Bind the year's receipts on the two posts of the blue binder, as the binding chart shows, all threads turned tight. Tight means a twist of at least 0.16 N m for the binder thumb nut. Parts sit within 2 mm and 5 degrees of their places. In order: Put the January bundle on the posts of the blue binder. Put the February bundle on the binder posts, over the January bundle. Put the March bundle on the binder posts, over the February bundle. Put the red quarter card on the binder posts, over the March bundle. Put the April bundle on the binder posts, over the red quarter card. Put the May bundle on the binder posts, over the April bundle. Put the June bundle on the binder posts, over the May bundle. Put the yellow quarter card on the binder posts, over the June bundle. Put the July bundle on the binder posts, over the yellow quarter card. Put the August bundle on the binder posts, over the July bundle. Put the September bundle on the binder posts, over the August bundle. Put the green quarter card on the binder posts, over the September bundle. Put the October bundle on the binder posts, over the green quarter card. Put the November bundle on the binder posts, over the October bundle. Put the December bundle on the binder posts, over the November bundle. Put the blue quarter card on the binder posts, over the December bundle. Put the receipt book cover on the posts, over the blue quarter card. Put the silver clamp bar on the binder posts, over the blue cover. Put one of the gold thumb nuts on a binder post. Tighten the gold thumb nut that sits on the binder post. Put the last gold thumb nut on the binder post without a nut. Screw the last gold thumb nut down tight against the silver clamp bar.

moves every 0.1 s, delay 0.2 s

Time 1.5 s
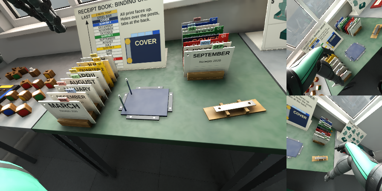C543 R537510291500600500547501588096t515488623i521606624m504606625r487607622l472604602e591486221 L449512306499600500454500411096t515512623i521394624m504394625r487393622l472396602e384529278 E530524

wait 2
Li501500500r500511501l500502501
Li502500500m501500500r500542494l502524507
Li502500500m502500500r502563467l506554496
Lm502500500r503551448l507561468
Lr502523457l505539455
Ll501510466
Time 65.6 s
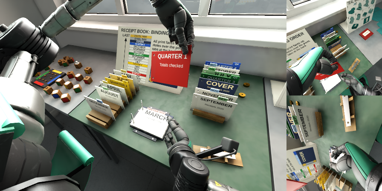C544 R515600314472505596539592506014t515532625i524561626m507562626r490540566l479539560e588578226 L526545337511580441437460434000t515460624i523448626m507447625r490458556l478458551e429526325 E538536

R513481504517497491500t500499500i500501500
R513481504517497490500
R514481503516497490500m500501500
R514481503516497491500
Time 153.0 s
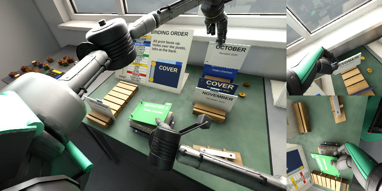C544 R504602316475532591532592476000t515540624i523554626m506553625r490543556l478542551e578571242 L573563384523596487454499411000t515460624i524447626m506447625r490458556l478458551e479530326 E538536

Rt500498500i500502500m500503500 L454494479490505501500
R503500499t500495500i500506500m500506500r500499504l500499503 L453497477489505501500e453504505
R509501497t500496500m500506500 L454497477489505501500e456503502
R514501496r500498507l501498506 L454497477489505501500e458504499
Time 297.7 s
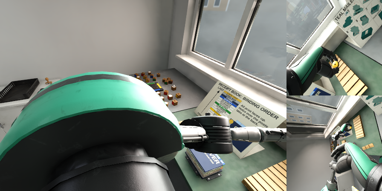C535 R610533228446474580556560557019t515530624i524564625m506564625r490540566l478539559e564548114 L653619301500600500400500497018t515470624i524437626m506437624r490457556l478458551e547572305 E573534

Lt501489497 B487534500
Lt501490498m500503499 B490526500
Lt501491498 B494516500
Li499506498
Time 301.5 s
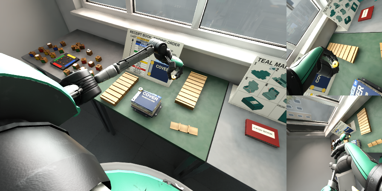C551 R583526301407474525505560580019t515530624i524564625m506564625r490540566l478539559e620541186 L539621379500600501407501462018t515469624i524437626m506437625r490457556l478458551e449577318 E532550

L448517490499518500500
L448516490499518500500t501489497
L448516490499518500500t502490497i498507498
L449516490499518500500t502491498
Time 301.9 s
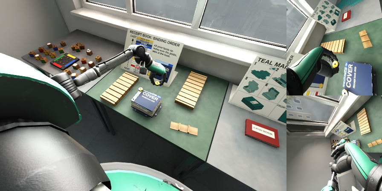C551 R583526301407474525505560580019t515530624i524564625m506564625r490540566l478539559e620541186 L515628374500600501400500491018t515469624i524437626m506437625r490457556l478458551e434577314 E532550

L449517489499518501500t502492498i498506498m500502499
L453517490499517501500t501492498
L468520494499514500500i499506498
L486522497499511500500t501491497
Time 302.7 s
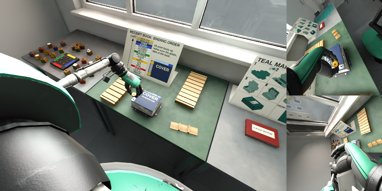C551 R583526301407474525505560580019t515530624i524564625m506564625r490540566l478539559e620541186 L485643368500600500406500533018t515469624i524437626m506436625r490457556l478458551e424576310 E532550

hold
hold
hold
L500503499
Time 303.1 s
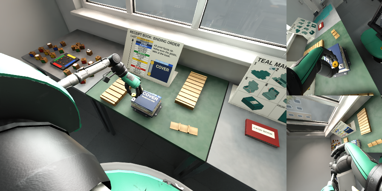C551 R583526301407474525505560580019t515530624i524564625m506564625r490540566l478539559e620541186 L485644368500600500406500534018t515470624i524437626m506437625r490457556l478458551e424576310 E532550

L498506497
L498508496
L498507497t501492498m501502500
L499506499500501500500
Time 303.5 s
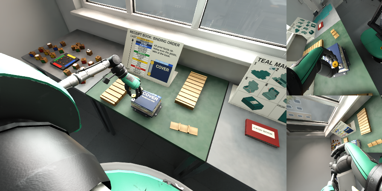C551 R583526301407474525505560580019t515530624i524564625m506564625r490540566l478539559e620541186 L484645367500600500406500534018t515470624i524437626m506437625r490457556l478458551e424576310 E532550

L499505500
L500505500t501493498i499506498m500502499
L500504500
L500504500
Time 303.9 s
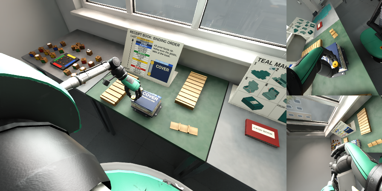C551 R583526301407474525505560580019t515530624i524564625m506564625r490540566l478539559e620541186 L484648367500600500406500534018t515470624i524437626m507436625r490457556l478458551e425577309 E532550

Lt501490497i499506498m500502499
L499503500t501485496i498509498m500504499
Lt502482494i498510497m500506498
Lt502481494i498511497m500507498
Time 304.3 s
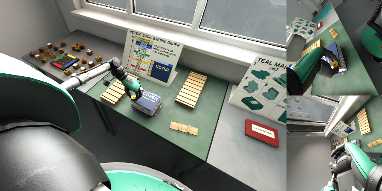C551 R583526301407474525505560580019t515530624i524564625m506564625r490540566l478539559e620541186 L484648367500600500406500534018t515470624i524437625m506437624r490457556l478458551e425577310 E532550

Lt502482494
Lt501484495m500506498
Lt501485495
Lt501487496i498509497m500505498
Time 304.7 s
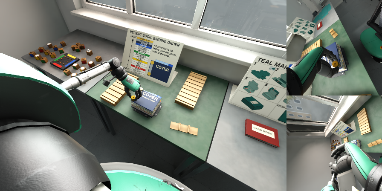C551 R583526301407474525505560580019t515530624i524564625m506564625r490540566l478539559e620541186 L484648367500600500406500534017t515469623i524437626m506437624r490457556l478458551e425577310 E532550

L501503500m500504498
Lt501488497m500504499
Lt501487496
Lt502485496
L499503501
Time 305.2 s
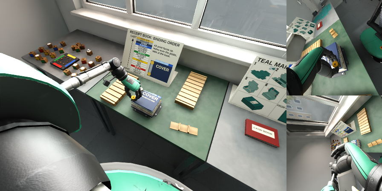C551 R583526301407474525505560580019t515530624i524564625m506564625r490540566l478539559e620541186 L484649367500600500406500534017t515469624i524437625m506437624r490457556l478458551e425577310 E532550

hold
L499503500
L498503499t501487496
L499503499
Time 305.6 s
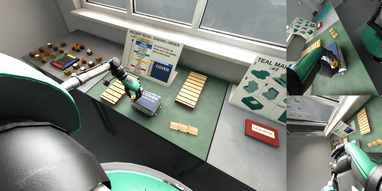C551 R583526301407474525505560580019t515530624i524564625m506564625r490540566l478539559e620541186 L484649367500600500406500534017t516469624i524437625m506437625r490457556l478458551e425577310 E532550

L500503499
hold
L500503500
hold
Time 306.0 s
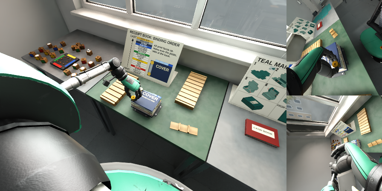C551 R583526301407474525505560580019t515530624i524564625m506564625r490540566l478539559e620541186 L484649367500600500406500534017t515469624i524437625m506437625r490457556l478458551e425577309 E532550

hold
hold
L500496500
L500491500
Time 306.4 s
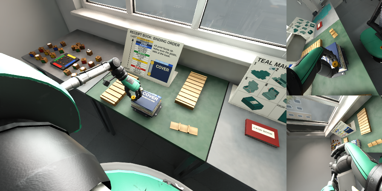C551 R583526301407474525505560580019t515530624i524564625m506564625r490540566l478539559e620541186 L484649367500600500406500534017t515469624i524437625m506437625r490457556l478458551e425577310 E532550

L501489501
L502490501
L502492501
L501495501
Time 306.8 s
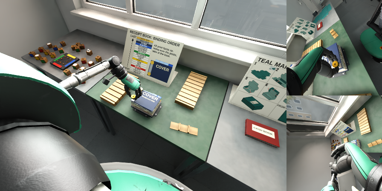C551 R583526301407474525505560580019t515530624i524564625m506564625r490540566l478539559e620541186 L484646367500600500406500534017t515469624i524437625m506437625r490457556l478458551e424577309 E532550

Lt501488497
L500499500
hold
Lt502488497i498508498
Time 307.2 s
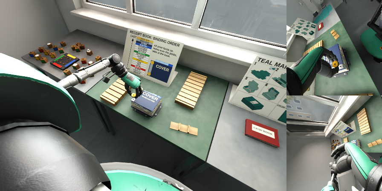C551 R583526301407474525505560580019t515530624i524564625m506564625r490540566l478539559e620541186 L485644367500600500406500534018t515469624i524437625m506437625r490457556l478458551e424576310 E532550

Lt502489497
hold
L500500500t501491498i499507498m500503499
L500503500499500499500
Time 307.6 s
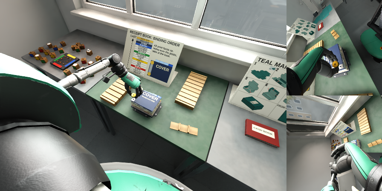C551 R583526301407474525505560580019t515530624i524564625m506564625r490540566l478539559e620541186 L485644367500600500406500534018t515469624i524437626m506437625r490457556l478458551e424576310 E532550

L499506499498500499500t501492498m500502499
L498507499498500499500i499506498
L498507500498500499500t501493498
L499506500
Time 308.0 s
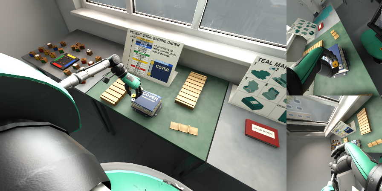C551 R583526301407474525505560580019t515530624i524564625m506564625r490540566l478539559e620541186 L485645367500600499406501534018t515470624i524437626m506437625r490457556l478458551e425577310 E532550

L499505500
L500504500t501490497
L500504500
Lt501493498
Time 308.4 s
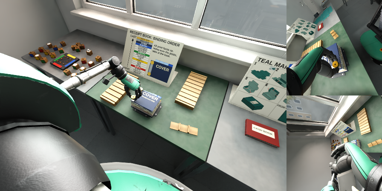C551 R583526301407474525505560580019t515530624i524564625m506564625r490540566l478539559e620541186 L484648367502600497406503534018t515470624i524437625m506437625r490457556l478458551e426578310 E532550

Lt501491498i498507498m500503499
L500502500t501487496i498509497m500505498
Lt502484495i498510497m500506498
hold
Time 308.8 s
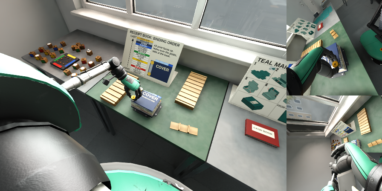C551 R583526301407474525505560580019t515530624i524564625m506564625r490540566l478539559e620541186 L484648367502600497406503534018t515470624i524437625m506437625r490457556l478458551e427578310 E532550

Lt502484495i498510497
hold
hold
hold
L501502499
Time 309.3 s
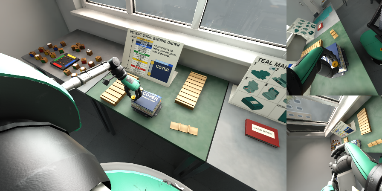C551 R583526301407474525505560580019t515530624i524564625m506564625r490540566l478539559e620541186 L484649367502600497406503534017t515469624i524437625m506437624r490457556l478458551e427578310 E532550

L501502500
hold
L500502501
L499502501
L498502500t501485496m500505498
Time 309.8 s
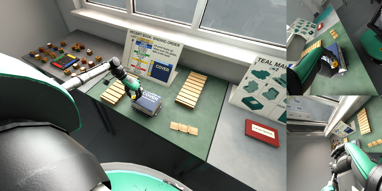C551 R583526301407474525505560580019t515530624i524564625m506564625r490540566l478539559e620541186 L484649367502600497406503534017t516469624i524437625m506437624r490457556l478458551e427578310 E532550

L498502499
L499502499
L500502499
Lt501486496i498509497m500504499
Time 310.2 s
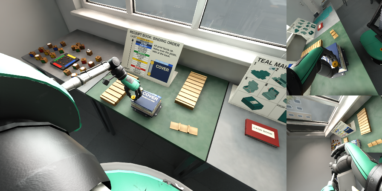C551 R583526301407474525505560580019t515530624i524564625m506564625r490540566l478539559e620541186 L484649367502600497406503534017t516469624i524437625m506437624r490457556l478458551e427578310 E532550

Lt501487496
L500502500
hold
hold
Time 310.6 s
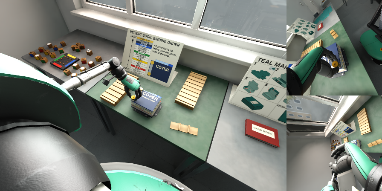C551 R583526301407474525505560580019t515530624i524564625m506564625r490540566l478539559e620541186 L484648367502600497406503534017t515469624i523437625m506437624r490457556l478458551e427578310 E532550

L499496500
L500490500
L501488501
L502490500
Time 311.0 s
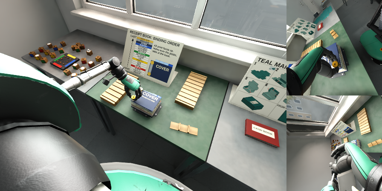C551 R583526301407474525505560580019t515530624i524564625m506564625r490540566l478539559e620541186 L484648367501600497406502534018t515469624i523437625m506437625r490457556l478458551e426578310 E532550

L502493500
L502495501
hold
hold
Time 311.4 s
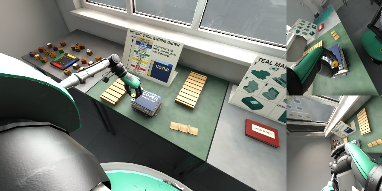C551 R583526301407474525505560580019t515530624i524564625m506564625r490540566l478539559e620541186 L485644367501600497406502534018t515469624i523437625m506437625r490457556l478458551e425577310 E532550

hold
L499503499
L498506499
L498508499
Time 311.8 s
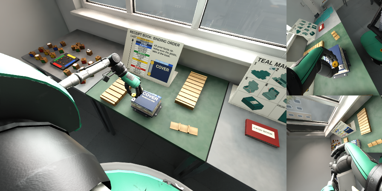C551 R583526301407474525505560580019t515530624i524564625m506564625r490540566l478539559e620541186 L485643367501600497406502534018t515469624i523437625m506437625r490457556l478458551e425576310 E532550

L498507499
L498506499
L499505500
L500505500t501488497i499508498
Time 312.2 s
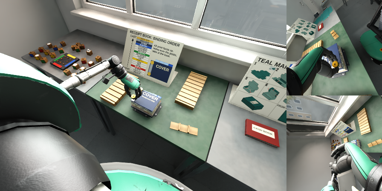C551 R583526301407474525505560580019t515530624i524564625m506564625r490540566l478539559e620541186 L484647367501600497406502534018t515469624i523437625m506437625r490457556l478458551e426577310 E532550

L500504500
L500502500
hold
Lt502489497
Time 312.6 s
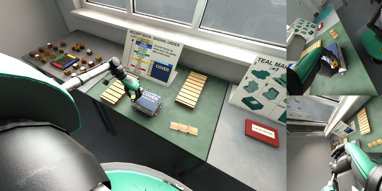C551 R583526301407474525505560580019t515530624i524564625m506564625r490540566l478539559e620541186 L484649367502600497406503534018t515469624i524437626m506437625r490457556l478458551e427578310 E532550

Lt502490497i499507498m500503499
Lt502491498i499506498
hold
hold
L500501499m500502499
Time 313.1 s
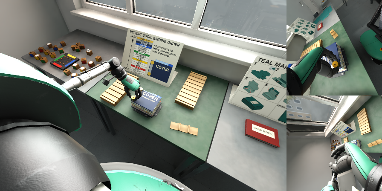C551 R583526301407474525505560580019t515530624i524564625m506564625r490540566l478539559e620541186 L484649367502600497406503534018t515470624i524437625m506437625r490457556l478458551e427578310 E532550

L500502500
Lt501491497
L500500499i499505499
hold
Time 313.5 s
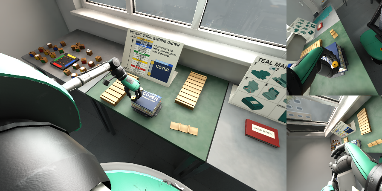C551 R583526301407474525505560580019t515530624i524564625m506564625r490540566l478539559e620541186 L484649367502600497406503534018t515470624i524438625m506437625r490457556l478458551e427578310 E532550

Lt502489497i499506498m500503499
Lt503487497i498507498m500504499
hold
L500500500500503500500t503486496m500504498
L500500500500518501500t503487496
L500499500500535501500t502488497m500504499
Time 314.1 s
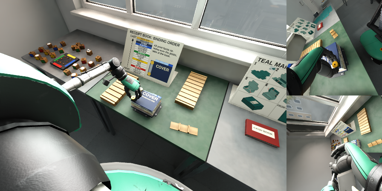C551 R583526301407474525505560580019t515530624i524564625m506564625r490540566l478539559e620541186 L484649367502600497406503535018t515470624i523438626m506437625r490457556l478458551e427578310 E532550

L500499501500544501500t502489497
L500498501500545501500
L499498501500545501500t501489497m501503499
L499497502500542501500t500492498i499506498m500502499
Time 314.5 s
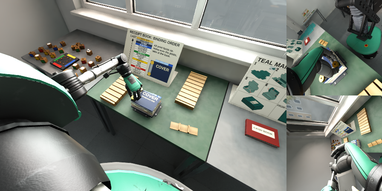C551 R583526301407474525505560580019t515530624i524564625m506564625r490540566l478539559e620541186 L484650367500600497435502576018t516469624i523437626m506437625r490457556l478458551e440576317 E532550

L498496502501527500500t500497499i500502499m500501499
L499496501503512499500t500501500i500499500m499500500
Lt500502500m500499500
Lt500503500i499499500
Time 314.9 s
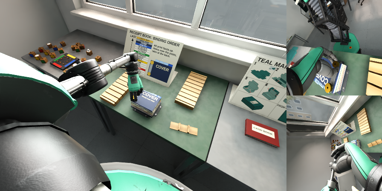C551 R583526301407474525505560580019t515530624i524564625m506564625r490540566l478539559e619541186 L484650367499600498478502597019t516469624i524435626m505435625r490457556l478458551e457570323 E532550

Lt500503500i500498500m500499499
Lt500506500i500493499m500496499r500501501l500501501
Li500495499m501495499r500500503l500500503
Lr500501505l500501504
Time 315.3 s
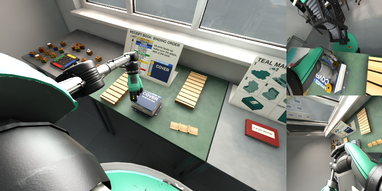C551 R583526301407474525505560580019t515530624i524564625m506564625r490540566l478539559e620541186 L484649368500600500479500598025t515472624i523433626m505433625r490457556l478458551e455571323 E532550

L500500500500496500500t500501500i500501500m501500500r500503505l501503504
L500501499500477500500r500502505l501502505
L501503498500456500500r500501504e454512487
L499503498500446499500
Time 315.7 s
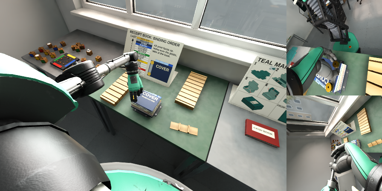C551 R583526301407474525505560580019t515530624i524564625m506564625r490540566l478539559e620541186 L484649368500600500477500597033t515477624i523429625m506429625r490459561l478460555e455571322 E532550

L499502498501443499500r500500502l500500502
L498500499501443499500
L498500498501443498500r500500501
L499500498501445498500
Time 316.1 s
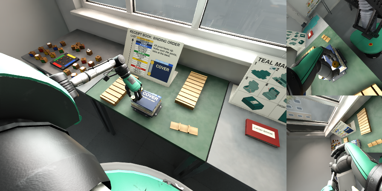C551 R583526301407474525505560580019t515530624i524564625m506564625r490540566l478539559e620541186 L484650367498600500419499559032t515477624i523430625m506430625r490460565l479461559e434576315 E532550

L499500499501447499500
L500499498500450499500e472497474
L502499497500453498500e487514467
L503499497501453499500e499527462
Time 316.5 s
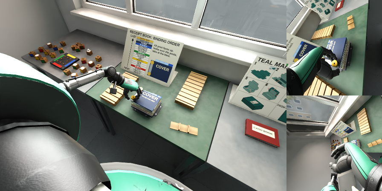C551 R583526301407474525505560580019t515530624i524564625m506564625r490540566l478539559e620541186 L483649367498600499402498483032t515477624i523430625m506430625r490460566l478461560e414576302 E532550

L502500498501452500500
L502498500501450500500
L503498500501447500500
L503498500501445501500
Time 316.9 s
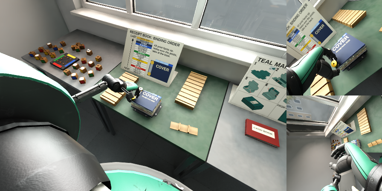C551 R583526301407474525505560580019t515530624i524564625m506564625r490540566l478539559e620541186 L484650366500600498443499418032t515477624i523430625m506430625r490460566l478461560e412585288 E532550

L503498500501444501500
L503498500501443501500
L503498499501443502500e559512504
L503499499500444502500e546501522
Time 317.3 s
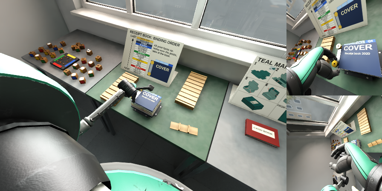C551 R583526301407474525505560580019t515530624i524564625m506564625r490540566l478539559e620541186 L483649367502600499519499402032t515477624i523430625m506430625r490460566l478461560e432600276 E532550

L502499500500444501500m500501500e538493534
L501498501500444501500m500502500e539489536
L500497501500443501500
L501498500500449501500t500498500m499500500
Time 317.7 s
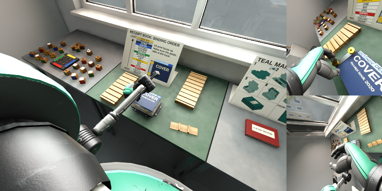C551 R583526301407474525505560580019t515530624i524564625m506564625r490540566l478539559e620541186 L484650366502600501585499448033t515477624i524430625m507429625r490460566l478461560e452602282 E532550

L503498499499470501500t500496500m500499500
L502499499499491501500
Lt500497501i500501500m500499500
Lt499497501i500501500
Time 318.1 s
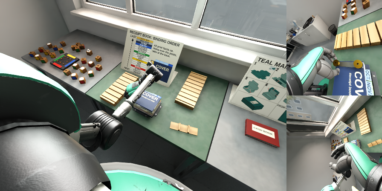C551 R583526301407474525505560580019t515530624i524564625m506564625r490540566l478539559e619541186 L484649366500600500600500503030t516474624i524429626m506429625r490460566l478461560e468596292 E532550

Lt499497500
Lt500495498i499504499m500503499l501500499
Lt502482493i499511497m500510496r500500498l501500498
Lt504469486i498519495m500517494r500500497l501500497
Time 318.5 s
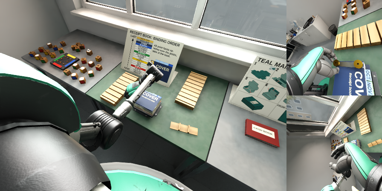C551 R583526301407474525505560580019t515530624i524564625m506564625r490540566l478539559e620541186 L485649366500600500600500502027t515471624i524429626m506429625r490460566l478461560e469596293 E532550

Lt505465481i497523492m499520492
L499499500500505500500t504471486i497520494m499515494r500500497l501500497
L496501501500525500500t504478491i497517495m500513495r500500497e474509490
L494503503500545500500t503485494i497516496m501508497l500500498e453513482
